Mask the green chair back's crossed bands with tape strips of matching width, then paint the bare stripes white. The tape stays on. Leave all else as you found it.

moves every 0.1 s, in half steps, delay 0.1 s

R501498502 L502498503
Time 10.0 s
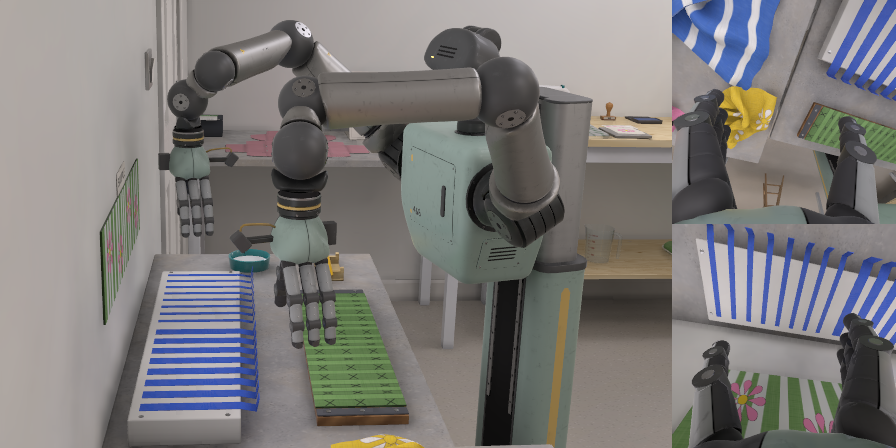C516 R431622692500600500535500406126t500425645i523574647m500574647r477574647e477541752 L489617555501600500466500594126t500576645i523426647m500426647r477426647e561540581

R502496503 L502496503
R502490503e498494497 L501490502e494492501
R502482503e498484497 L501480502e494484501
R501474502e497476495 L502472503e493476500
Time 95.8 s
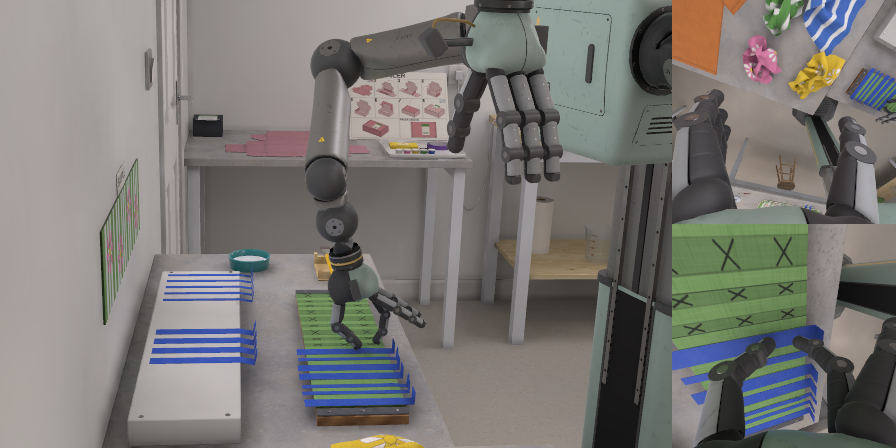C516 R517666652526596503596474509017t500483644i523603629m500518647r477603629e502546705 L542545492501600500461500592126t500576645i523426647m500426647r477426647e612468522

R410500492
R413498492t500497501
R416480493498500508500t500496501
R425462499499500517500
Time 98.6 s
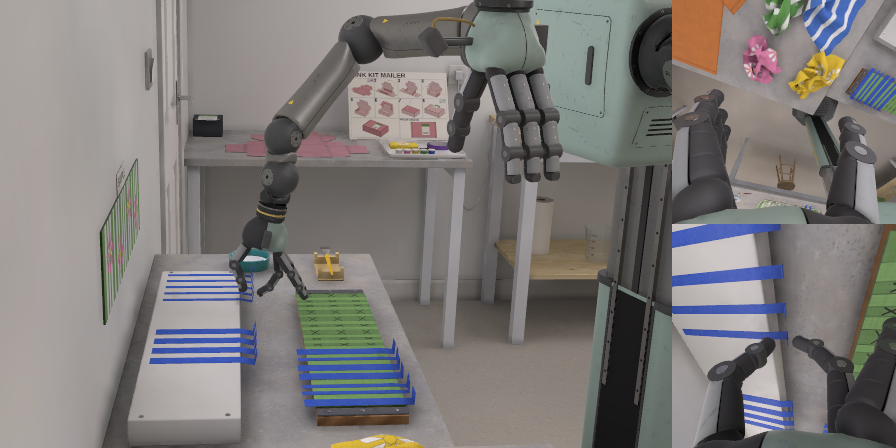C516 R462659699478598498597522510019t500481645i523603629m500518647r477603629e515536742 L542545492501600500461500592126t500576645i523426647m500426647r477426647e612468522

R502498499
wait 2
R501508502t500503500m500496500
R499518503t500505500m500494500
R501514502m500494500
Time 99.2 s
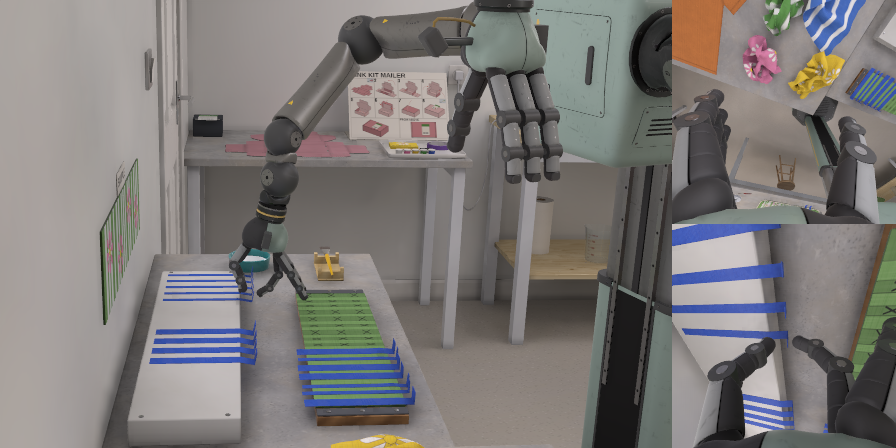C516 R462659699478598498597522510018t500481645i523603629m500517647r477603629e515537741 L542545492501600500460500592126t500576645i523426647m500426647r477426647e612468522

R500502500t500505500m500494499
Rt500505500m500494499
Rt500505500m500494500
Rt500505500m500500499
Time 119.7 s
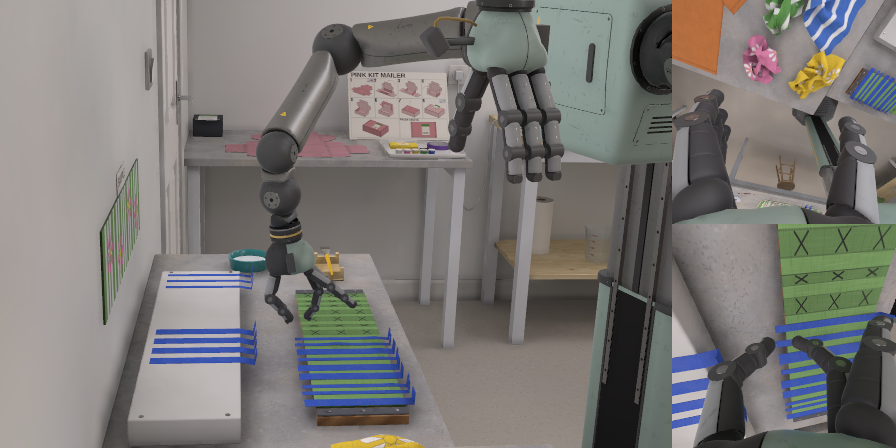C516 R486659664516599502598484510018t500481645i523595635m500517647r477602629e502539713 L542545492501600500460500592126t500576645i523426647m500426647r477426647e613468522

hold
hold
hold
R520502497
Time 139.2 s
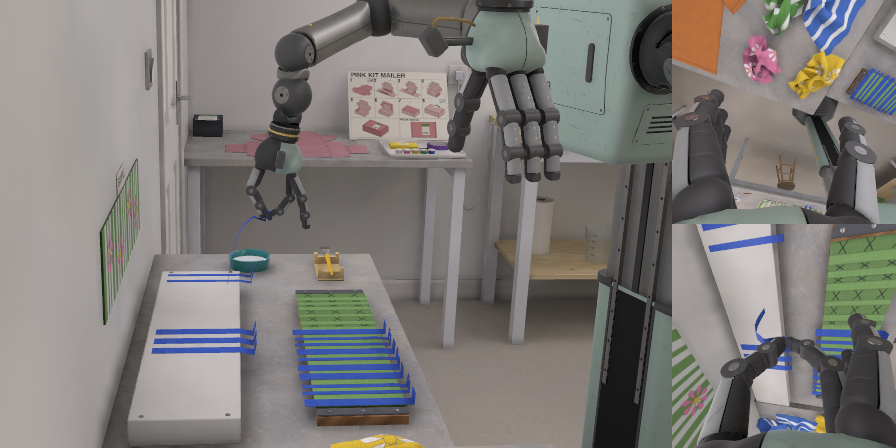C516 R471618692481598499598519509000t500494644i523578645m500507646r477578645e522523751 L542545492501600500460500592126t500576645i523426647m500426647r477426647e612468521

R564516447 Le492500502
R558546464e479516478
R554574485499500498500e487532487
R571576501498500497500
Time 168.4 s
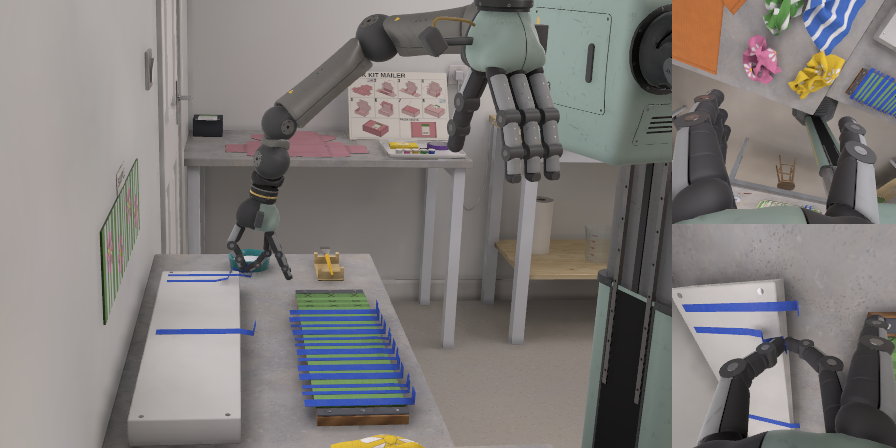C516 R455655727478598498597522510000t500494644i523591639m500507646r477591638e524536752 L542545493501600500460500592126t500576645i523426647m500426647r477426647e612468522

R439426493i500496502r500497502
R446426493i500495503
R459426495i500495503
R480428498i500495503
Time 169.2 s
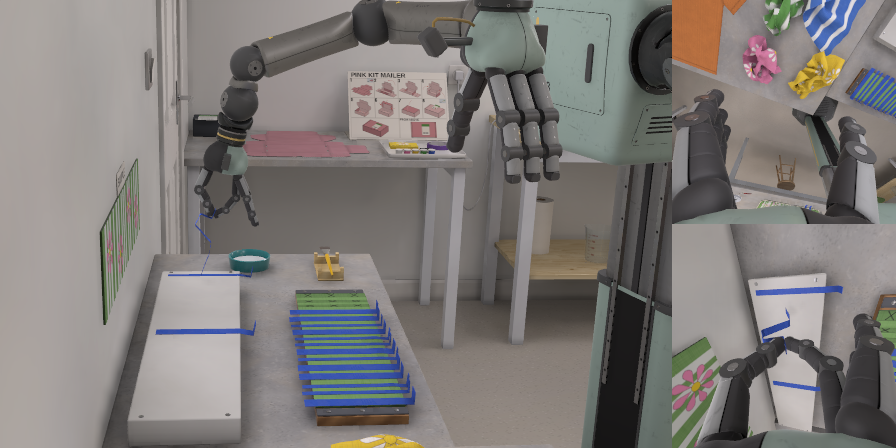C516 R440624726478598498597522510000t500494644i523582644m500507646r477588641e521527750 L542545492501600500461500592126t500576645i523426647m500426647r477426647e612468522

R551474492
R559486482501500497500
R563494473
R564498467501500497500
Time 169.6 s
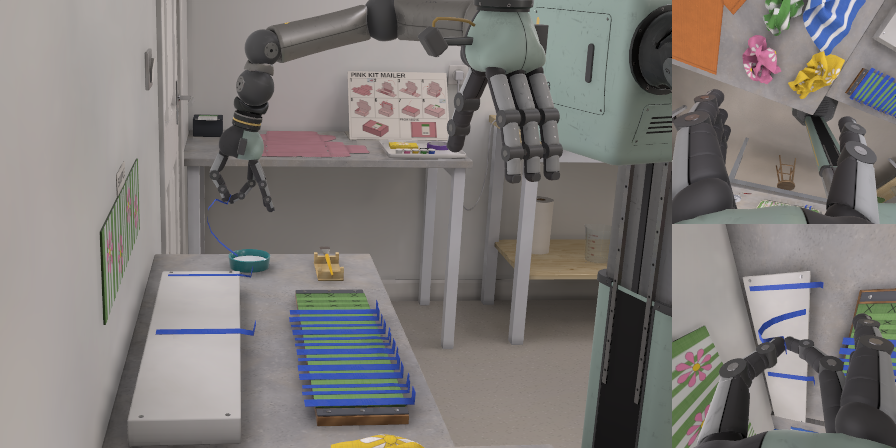C516 R449618724479598499597521510000t500494644i523582644m500507646r477588641e528525757 L542545493501600500460500592126t500576645i523426647m500426647r477426647e612468522

R563498466501500497500
R562498467
R563498468500500496500
R563498468
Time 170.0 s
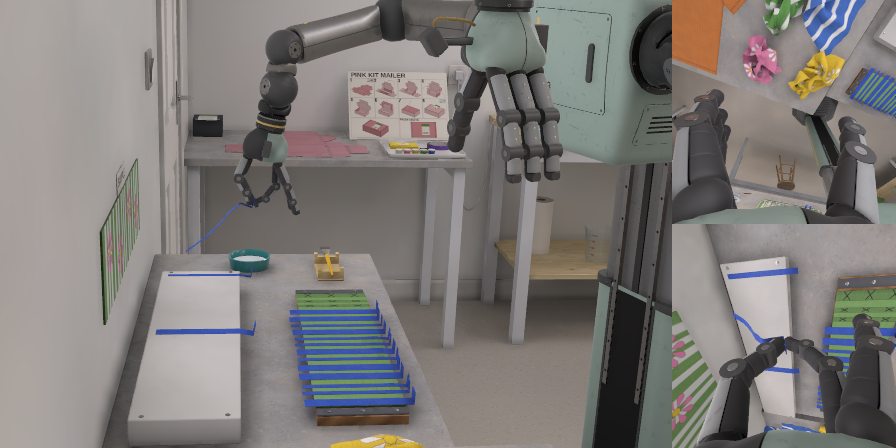C516 R462617717480598499598520510000t500494644i523582644m500507646r477588641e533526761 L542545492501600500460500592126t500576645i523426647m500426647r477426647e612468522

R561500469
R561506469501500497500
R559518473
R555546483
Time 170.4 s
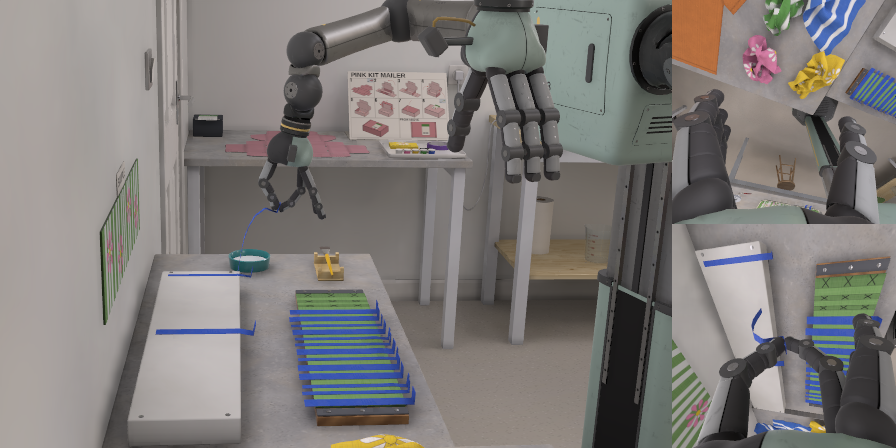C516 R476618710482598499598518510000t500494644i523582644m500507646r477588641e536527763 L542545493501600500461500592126t500576645i523426647m500426647r477426647e612468522

R554572493499500498500
R568570503498500497500
R587556508500500496500
R601542511500500496500
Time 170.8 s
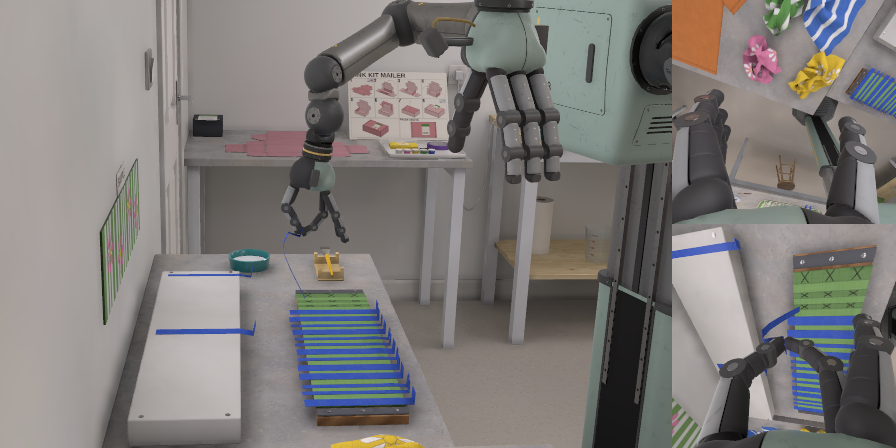C516 R488631708484599499598516510000t500494644i523582644m500507646r477587641e538529764 L542545492501600500460500592126t500576645i523426647m500426647r477426647e612468522

R602536510500500493500
R598544510501500490500
R587558508501500490500
R574574506500500488500
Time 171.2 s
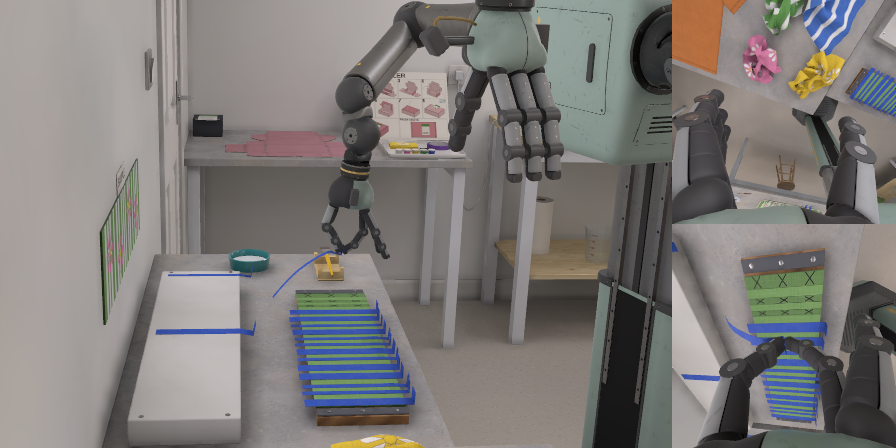C516 R509640711489599500599511510000t500494644i523582644m500507646r477587641e544530768 L543545493501600500460500592126t500576645i523426647m500426647r477426647e612468522

R560582505500500488500
R541578505500500493500
R528566504501500494500
R517552501500500493500
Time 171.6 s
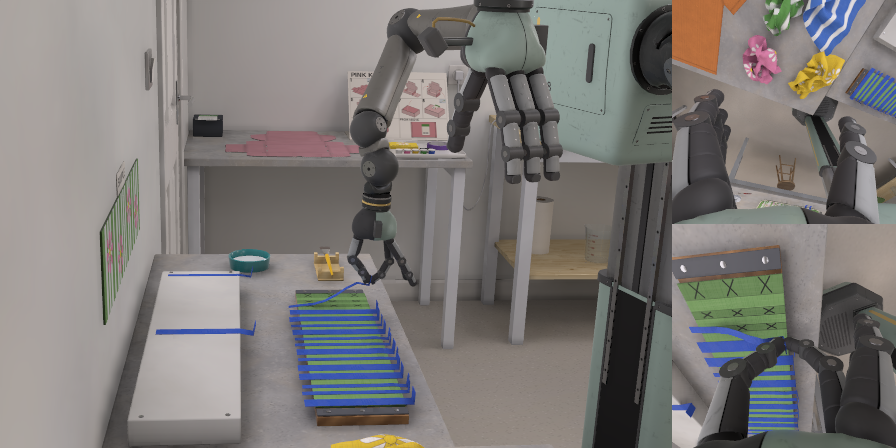C516 R523658712496600501599504510000t500494644i523582644m500507646r477587641e540534765 L542545492501600500460500592126t500576645i523426647m500426647r477426647e612468522

R510538501499500494500
R504518500
hold
R502498499
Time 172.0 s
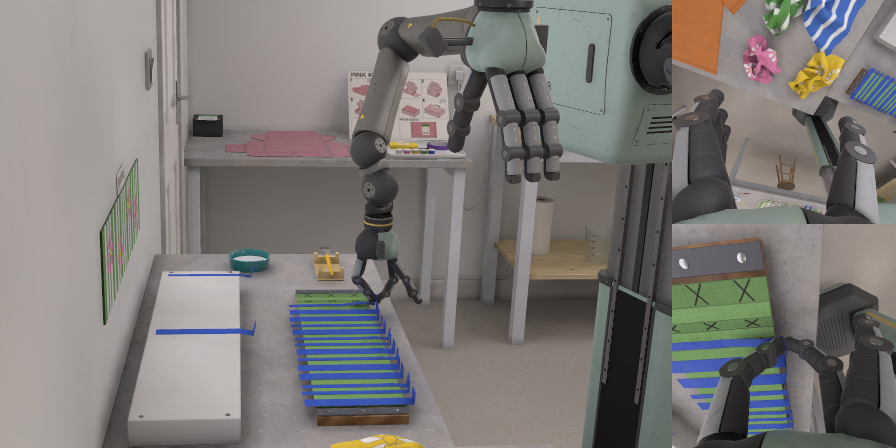C516 R525666712500600501600500509000t500494644i523582644m500507646r477587641e536538762 L542545492501600500461500592126t500576645i523426647m500426647r477426647e612468522

hold
hold
hold
hold
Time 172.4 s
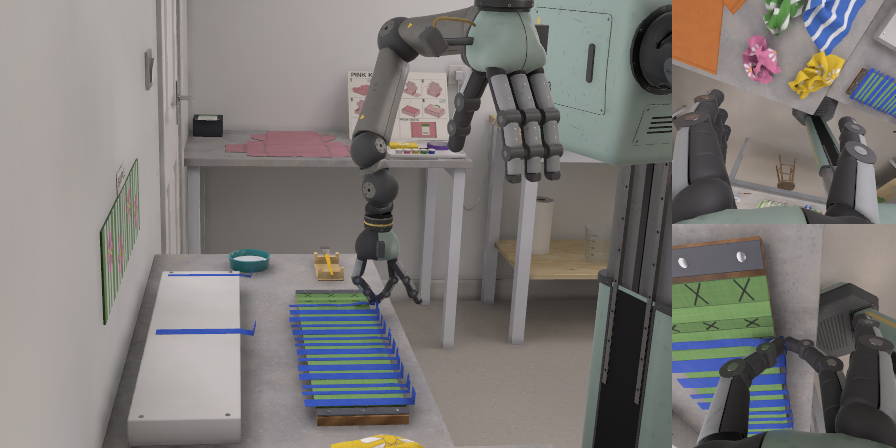C516 R525666712500600501600500510000t500494644i523582644m500507646r477587641e536538762 L542545492501600500460500592126t500576645i523426647m500426647r477426647e612468522

R502500499502500499500t500505498m500491496
Rt500499500m500499500
Rm500501500
R503500501t500499500
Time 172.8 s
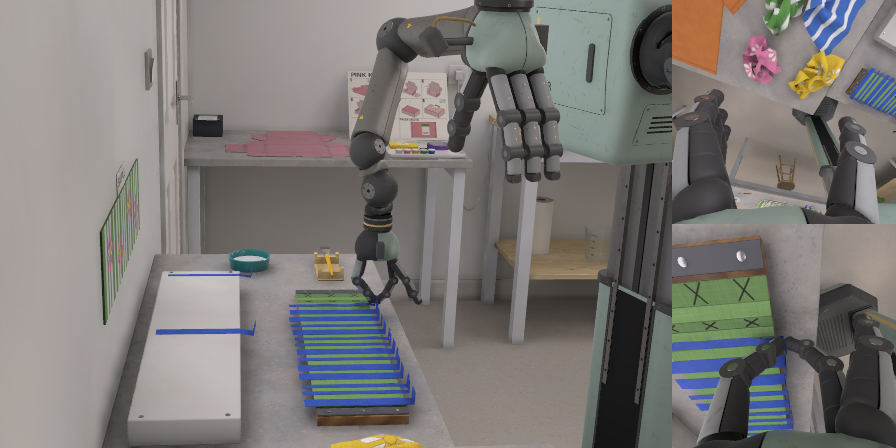C516 R525667712501600501600499510000t500493644i523582644m500507647r477587641e535538761 L542545492501600500460500592126t500576645i523426647m500426647r477426647e612468522

R501500502m500500499
R500502500t500499500m500501500
R500504500t500495500i500501499m500505500r500501499
R500504500t500490500i500511493m500509499r500508494
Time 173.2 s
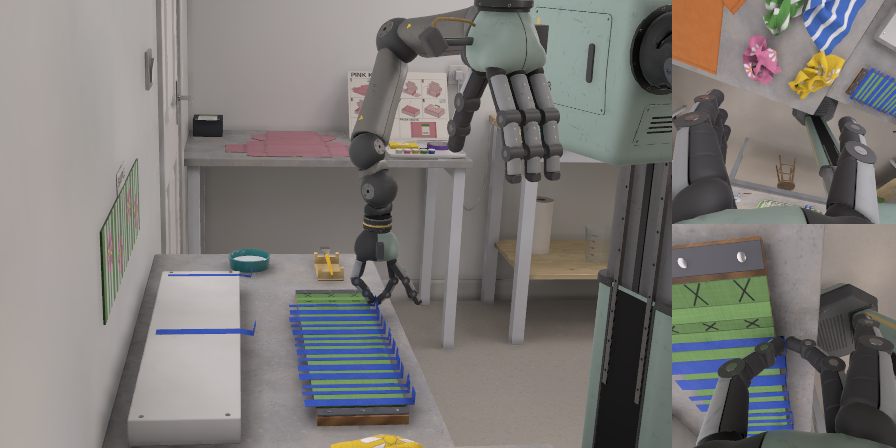C516 R525667712501600501600499510000t500492644i523582644m500509646r477587641e535538761 L542545492501600500461500592126t500576645i523426647m500426647r477426647e612468522

R501504502t500489501i500515490m500508500r500511492
R499500503t500488502i500513491m500504501r500511492
R499482503500500496500t500488503i500511492m500501501r500508493
R498466501501500490500t500490502i500507494
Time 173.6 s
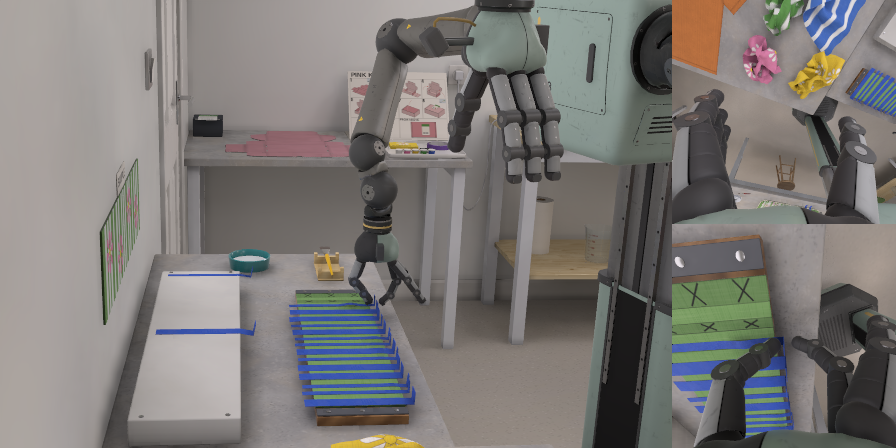C516 R525667712501600501600499510014t500485643i523594636m500517646r477597634e535539761 L542545492501600500461500592126t500576645i523426647m500426647r477426647e612468522

R488460500503500482500t500498501i500505496r500503497
R476464499503498475500t500502500r500502498
R465484496503500470500t500504500i500503497e450502460
R459506495502500473500i500502498e439510446
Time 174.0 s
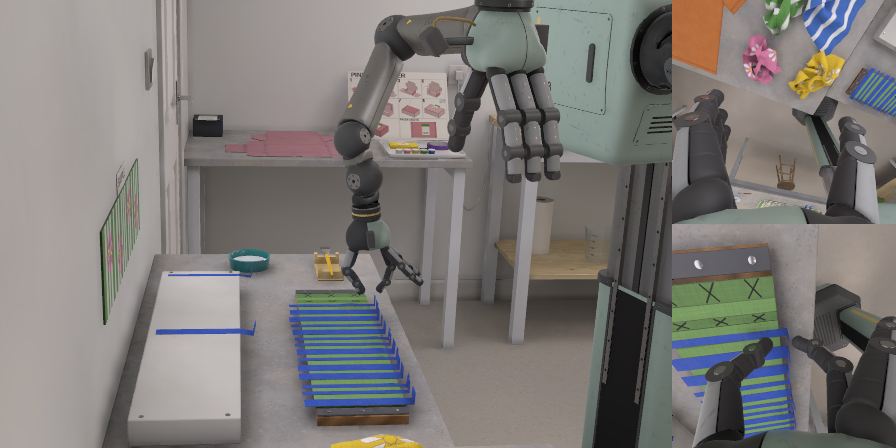C516 R522660712513599502599487510021t500478645i523601631m500517647r477598633e533537760 L542545493501600500460500592126t500576645i523426647m500426647r477426647e612468522

R466528495502500485500r500502498
R472540496i500503498
R457528496
R433508494i500501499
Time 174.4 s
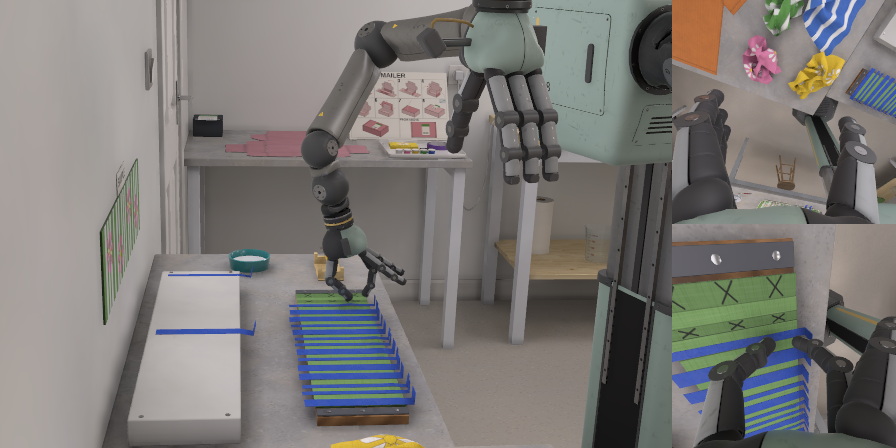C516 R514665711526596503596473509018t500481645i523601631m500517647r477596635e523540751 L542545492501600500461500592126t500576645i523426647m500426647r477426647e612468522

R418502492
R415498491t500496501
R415492491499500503500
R420480495501500509500t500495501
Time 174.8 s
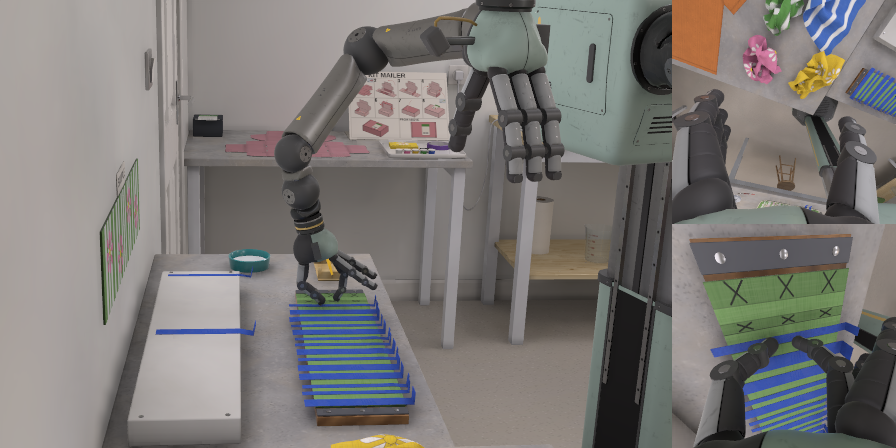C516 R498666710526596503596474509016t500484644i523602629m500517647r477596635e517542742 L542545492501600500460500592126t500576645i523426647m500426647r477426647e612468522

R427460507498500520500t500498501
R434448526497500530500
R444458553498500532500t500501500
R445472574497500533500
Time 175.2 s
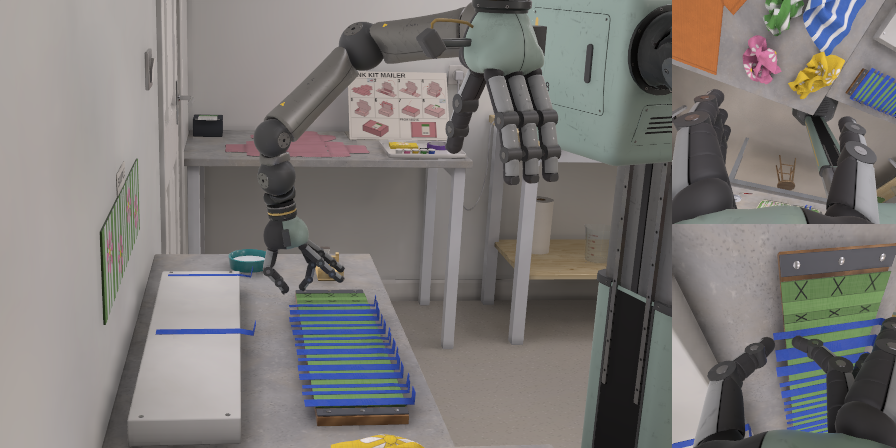C516 R481659711514599502599486509019t500480645i523602629m500517647r477596635e517539743 L542545492501600500461500592126t500576645i523426647m500426647r477426647e613468521

R446482585496500531500e542478549
R446484585497500530500
R446492573497500530500
R453502562498500527500
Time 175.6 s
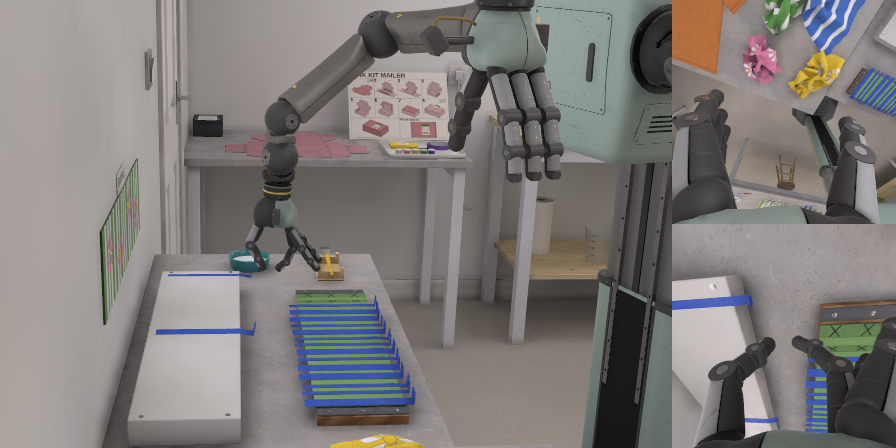C516 R468654728491600500599509510019t500481645i523602629m500517647r477596635e526534754 L542545493501600500461500592126t500576645i523426647m500426647r477426647e612468521

R466514540499500517500
R480522513
R491518501
hold
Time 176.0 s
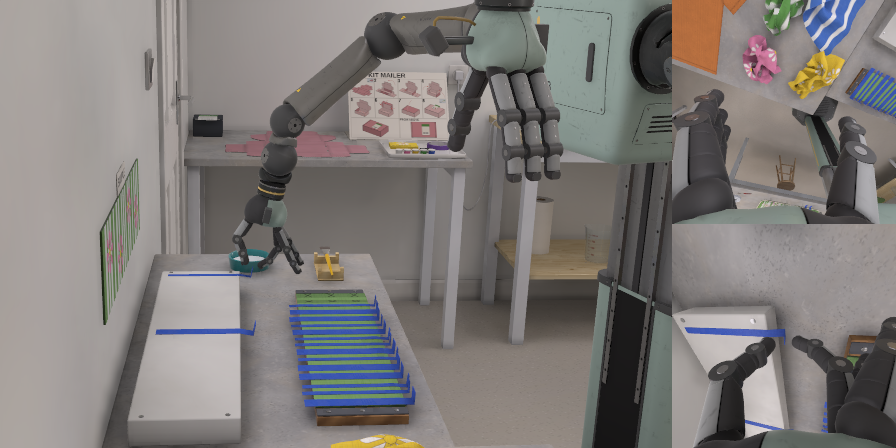C516 R459658737479598498597521510019t500481645i523602629m500517647r477596635e528536756 L542545493501600500460500592126t500576645i523426647m500426647r477426647e612468521

R503498501
hold
hold
hold
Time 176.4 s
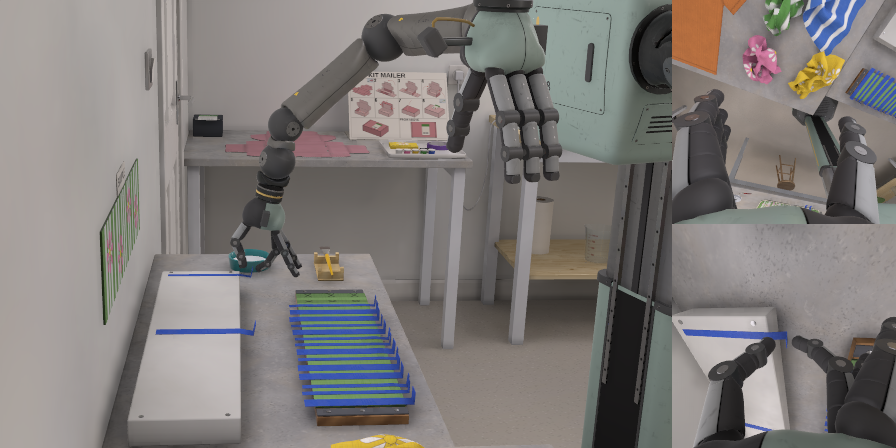C516 R459658737478598499597522509019t500481645i523602629m500517647r477596635e527536756 L542545492501600500461500592126t500576645i523426647m500426647r477426647e612468521

hold
R499510498t500503500m500498500r500507494
R498518497t500506500m500494500
R499514498
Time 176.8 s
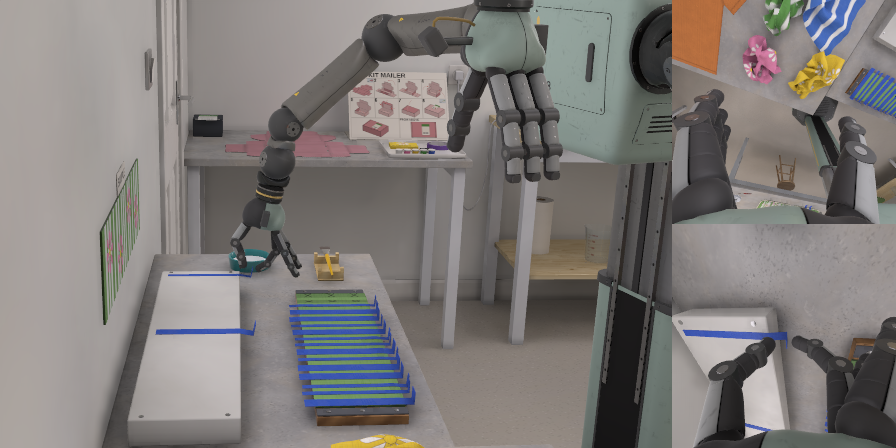C516 R459659737478598499597522509018t500481645i523602629m500517647r477596635e527537755 L542545493501600500461500592126t500576645i523426647m500426647r477426647e612468521

Rt500506500m500494500
Rt500506500m500494500
Rt500506500m500494500
Rt500506499m500500499
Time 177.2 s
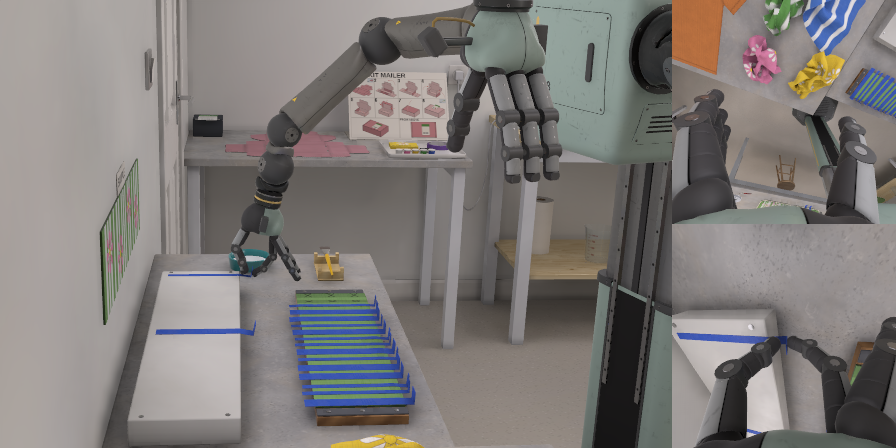C516 R458662737478598499597522509005t500488645i523602629m500511647r477601631e526538754 L542545493501600500461500592126t500576645i523426647m500426647r477426647e612468521

Rt500502499m500495498
Rt500504497i500497502m500489495r500500499
Rt500508495i500494505m500483492r500497503
Rt500510495i500494505m500480490r500494505
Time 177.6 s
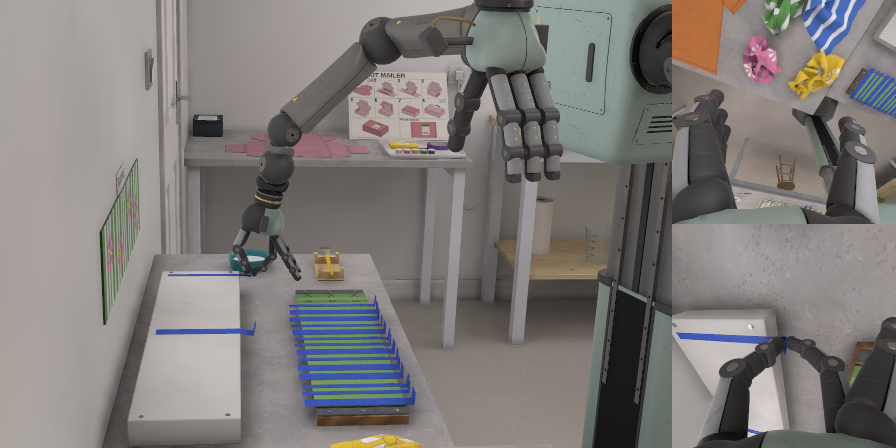C516 R458661737478598499597522509000t500492644i523601630m500508647r477600631e526538754 L542545492501600500460500592126t500576645i523426647m500426647r477426647e612468521

R499494498i500494505r500494505
R490480499i500494505m500482491r500493505
R480464498i500493505
R466448498i500493504r500496503
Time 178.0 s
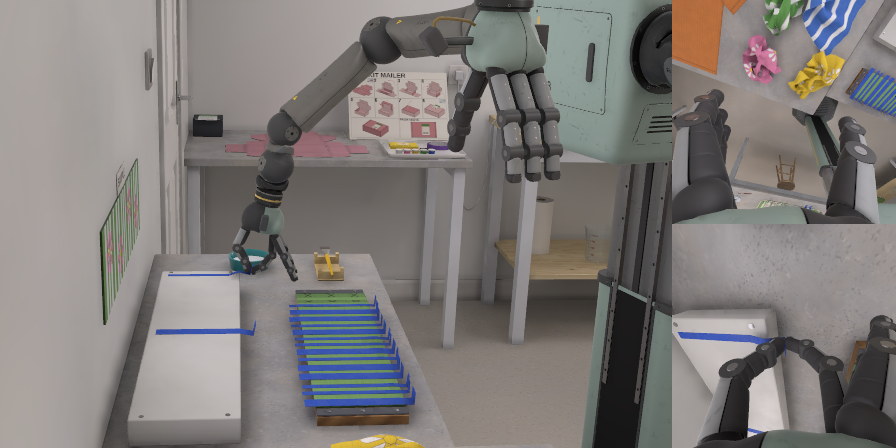C516 R458660737479598499597521510000t500494643i523594636m500507646r477593637e526537754 L542545493501600500461500592126t500576645i523426647m500426647r477426647e612468521

R456438497i500496503r500496503
R445428494i500495503
R440426495i500495503r500499500
R445426494i500498501
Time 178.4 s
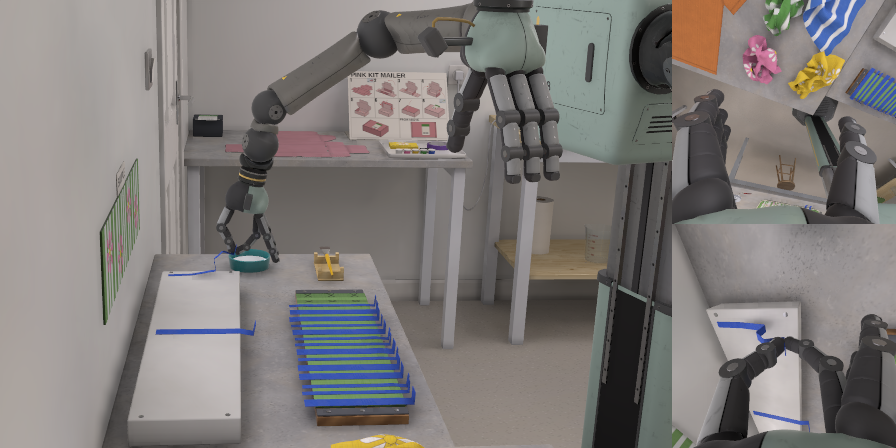C516 R448647736478598498597522509000t500493643i523588640m500507646r477588641e524534753 L542545492501600500460500592126t500576645i523426647m500426647r477426647e612468521

R459428495i500498501
R479426496
R499432498
R510432501i500498501e509472511 Le492502502
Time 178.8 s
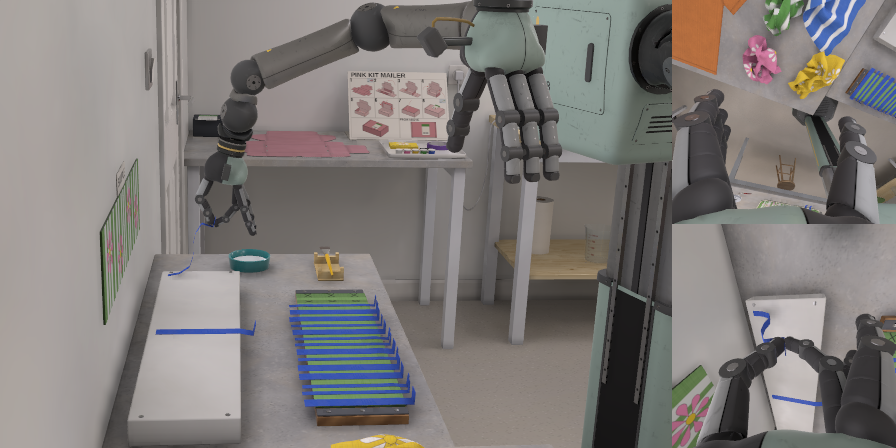C516 R438632735479598498597522509000t500493643i523584643m500507646r477584643e521530750 L542545492501600500461500592126t500576645i523426647m500426647r477426647e612468521

R517436501
R534452498
R552472494
R561486481501500497500i500498501
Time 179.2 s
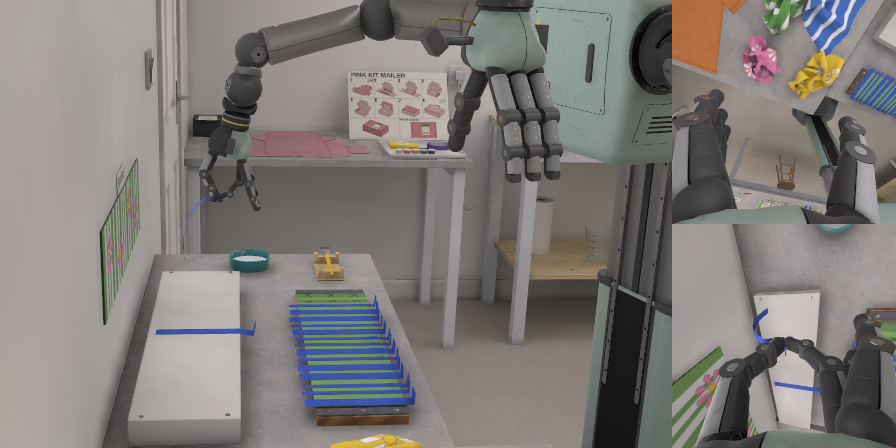C516 R442619735478598498597522509000t500493643i523583643m500507646r477584643e526525755 L542545493501600500460500592126t500576645i523426647m500426647r477426647e612468522

R563494468
R563498461501500497500
R563498461
R562498459501500497500
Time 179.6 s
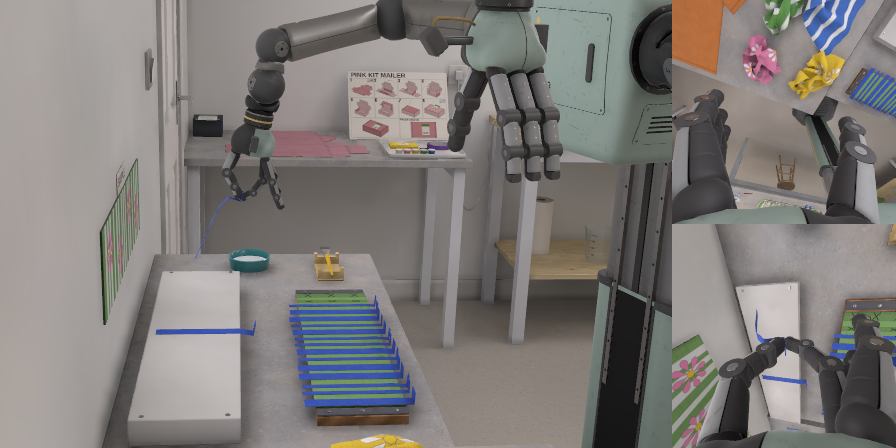C516 R455618730480598499597520509000t500493643i523581644m500507646r477584643e533525761 L542545493501600500460500592126t500576645i523426647m500426647r477426647e612468522

R565498460
R564498463500500496500
R564500463
R561506465
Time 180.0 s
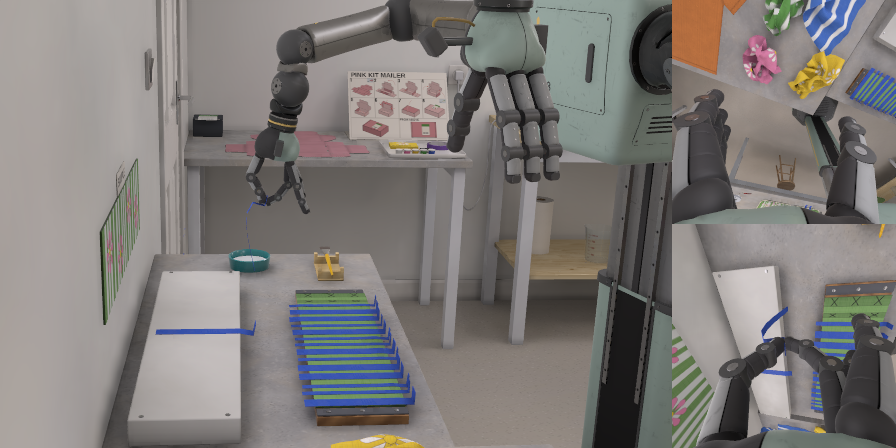C516 R468618721481598499598518509000t500493643i523581644m500507646r477584643e538526764 L542545492501600500461500592126t500576645i523426647m500426647r477426647e612468522

R562518467501498497500
R557546479
R555572490499500498500
R567570501
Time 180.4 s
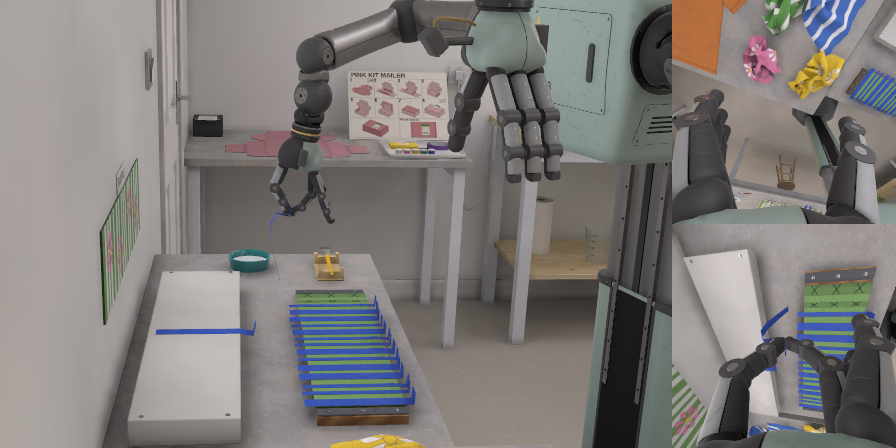C516 R481623715483599500598517510000t500493643i523581644m500507646r477584643e540527766 L542545492501600500461500592126t500576645i523426647m500426647r477426647e612468522

R584554507498500497500
R598540510500500496500
R603536512500500493500
R597544508501500490500
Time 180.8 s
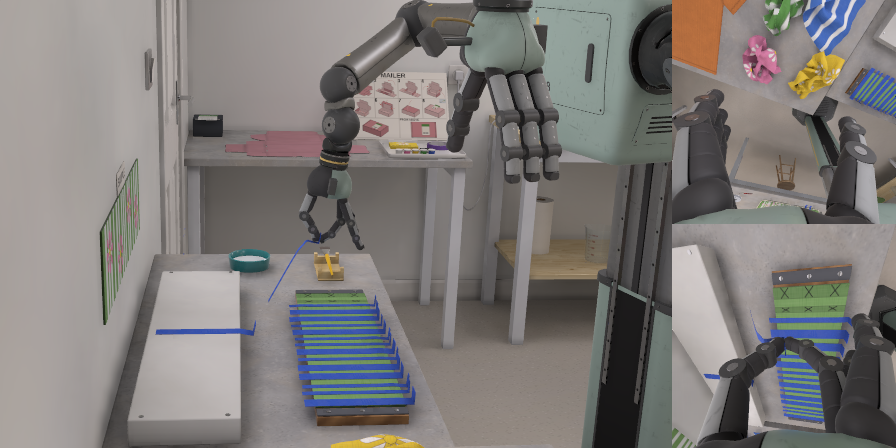C516 R498636716485599500598515510000t500493643i523581644m500507646r477584643e547529769 L542545493501600500461500592126t500576645i523426647m500426647r477426647e612468522

R587560508500500488500
R572574507500500488500
R558582507501500490500
R543578504502500492500
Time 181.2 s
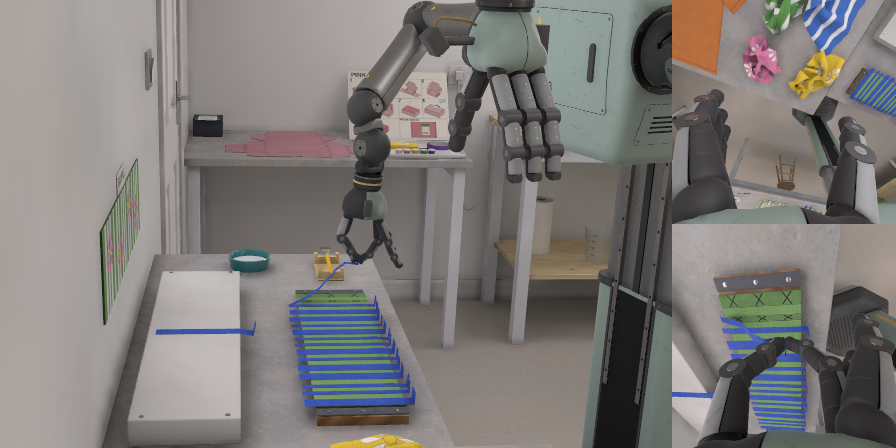C516 R517649718493600500599507510000t500493643i523581644m500507646r477584643e549530770 L542545492501600500460500592126t500576645i523426647m500426647r477426647e612468522

R530566503500500493500
R517550501499500494500
R510536501500500496500
R506520501501500497500
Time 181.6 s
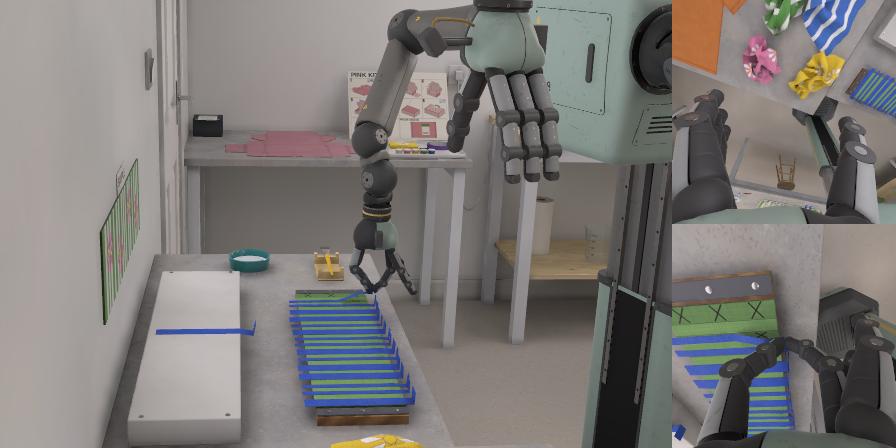C516 R524664719499600501600501510000t500493643i523581644m500507646r477584643e541534766 L542545492501600500461500592126t500576645i523426647m500426647r477426647e612468522

hold
hold
hold
hold
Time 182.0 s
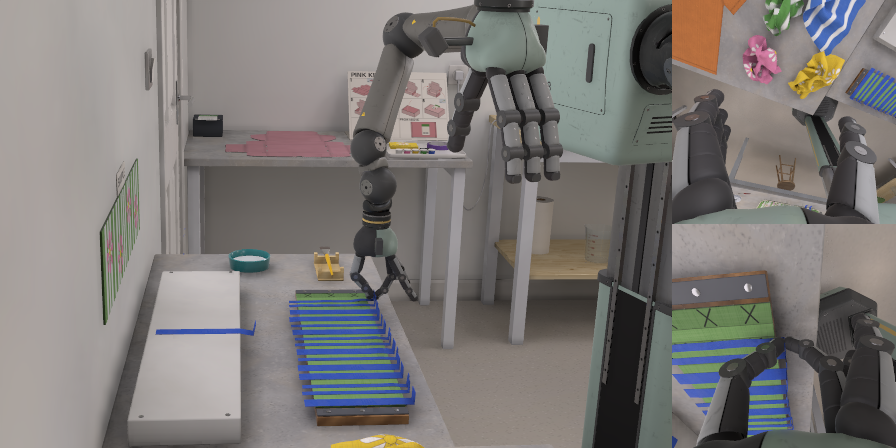C516 R524667719500600501600500510000t500493643i523581644m500507646r477584643e539536764 L542545492501600500461500592126t500576645i523426647m500426647r477426647e612468522

hold
hold
Rt500504498m500490495r500503499
Rt500499500m500499500r500501500
Rm500501500
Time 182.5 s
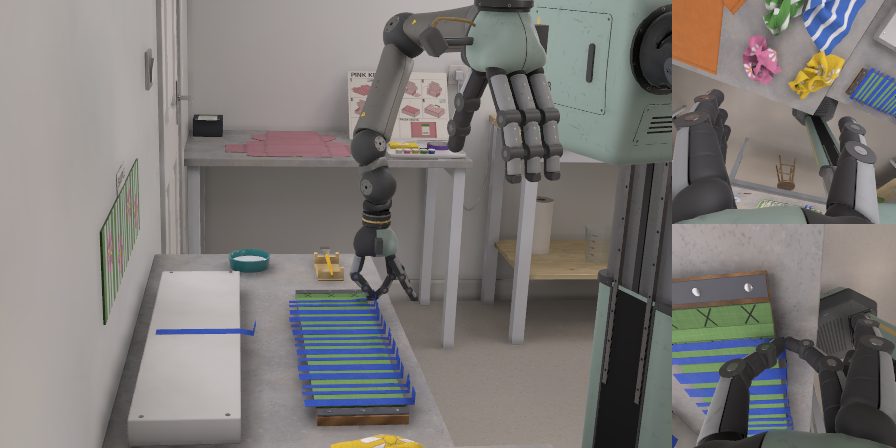C516 R524666719500600501600500510000t500493643i523581644m500507646r477584643e539536764 L542545492501600500460500592126t500576645i523426647m500426647r477426647e612468522

Rr500498501
R502500499t500499500m500500499r500499500
R502502499t500498500i500501499m500501500r500501500
R500504500t500494500i500505497m500505500r500503499
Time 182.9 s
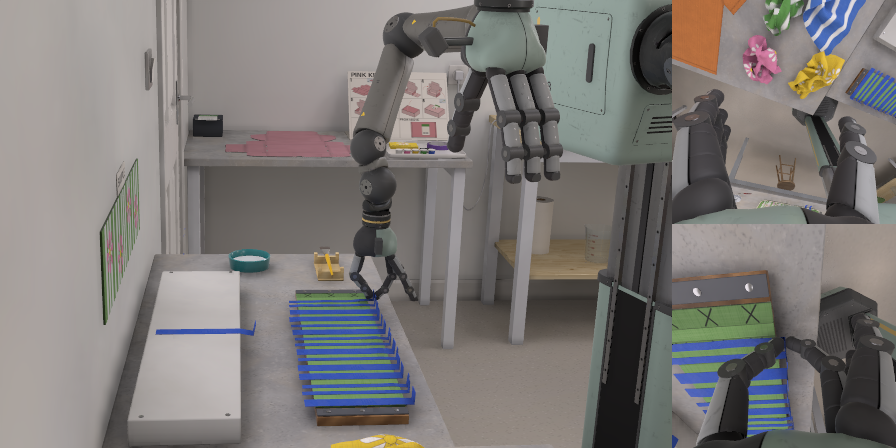C516 R524667719500600501600500510000t500492644i523581644m500509646r477583643e539536764 L542545492501600500460500592126t500576645i523426647m500426647r477426647e612468522

R501504502499500498500t500490501i500513492m500509500r500511493
R501502502t500492501i500513492m500510500r500513491
R501498502t500492502i500513491m500505500r500509493
R501480502501500494500t500492502i500510492m500501500r500505496
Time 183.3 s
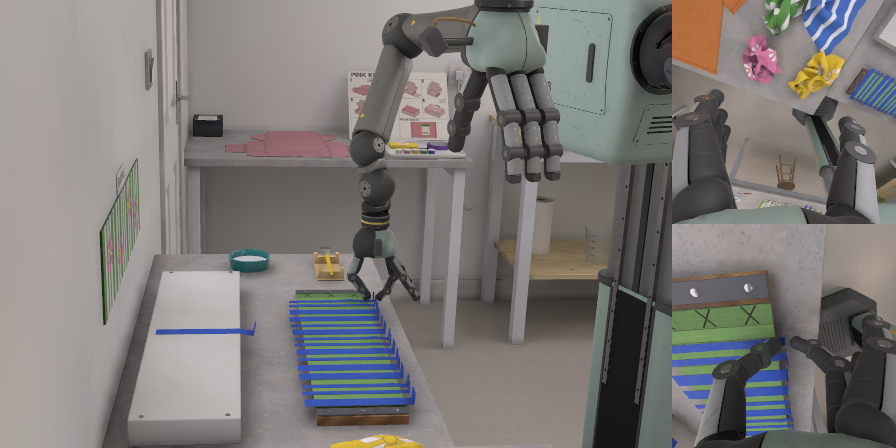C516 R524667719501600500600499510012t500487643i523591638m500516646r477592638e538536764 L542545492501600500461500592126t500576645i523426647m500426647r477426647e612468522

R498462501502500487500t500493501i500507494r500504497
R486460499504500479500t500498500i500505496r500505496
R470468497504500472500
R460492496504500472500t500502500r500504497
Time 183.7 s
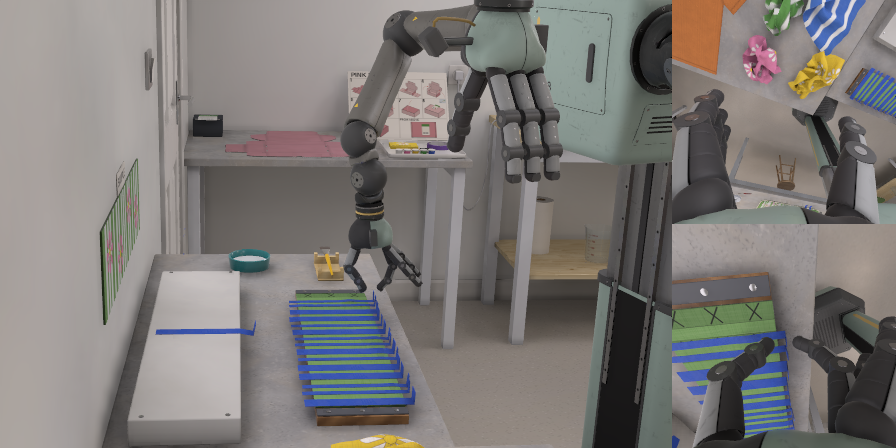C516 R523661719510600502599490510021t500479645i523601630m500518646r477596635e538534764 L542545493501600500460500592126t500576645i523426647m500426647r477426647e612468522

R459514495501500476500r500504497
R462530495501500486500t500501500r500504496
R460534496r500504497
R443522495r500504496
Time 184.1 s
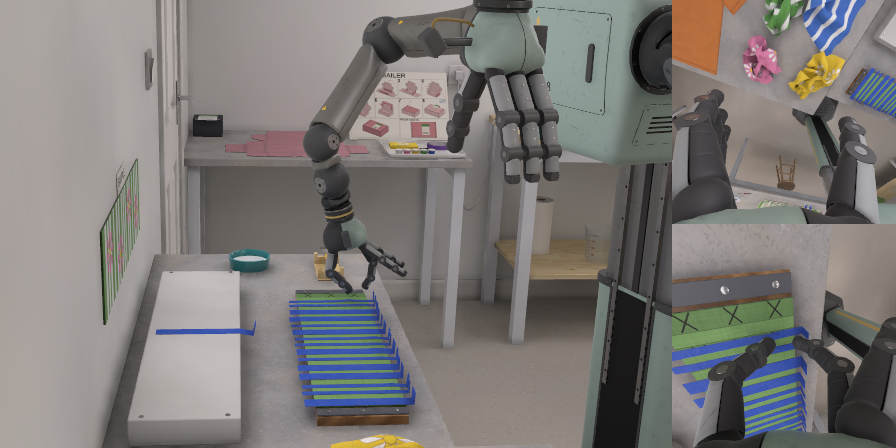C516 R514663718526596503596473509019t500481645i523603629m500518646r477599632e527538755 L542545492501600500461500592126t500576645i523426647m500426647r477426647e612468522

R425506492
R412500491r500502498
R409496490501498502500t500497501
R411476489501498509500
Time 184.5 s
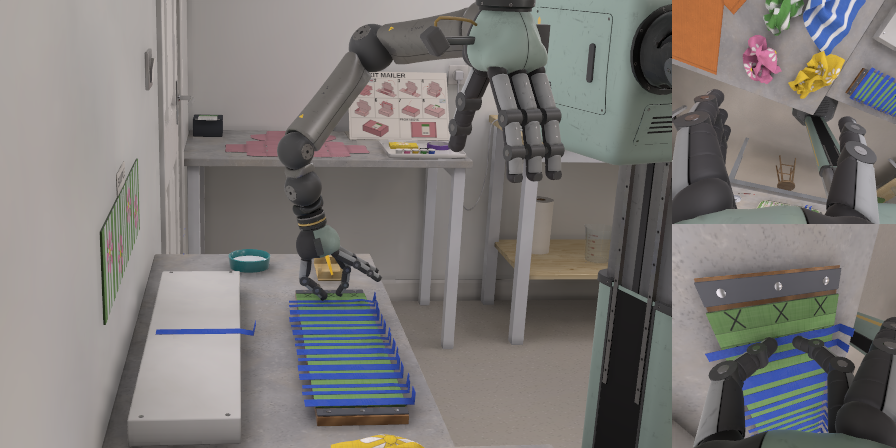C516 R499666717527596503596473509017t500483644i523603629m500518646r477603629e519541746 L543545492500600500460500592126t500576645i523426647m500426647r477426647e612468522

R426456482500500519500t500497501
R445454456499500524500t500499500
R464464423497500525500
R474476401499500524500t500501500
